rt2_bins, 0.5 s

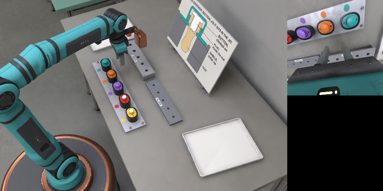R 405 308 946, 1 0 -100, -28 96 0, 40. Camera 407 -778 2003, 6 63 -78, 99 -13 -4

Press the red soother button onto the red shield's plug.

0 148 220 128 128 128 128 163
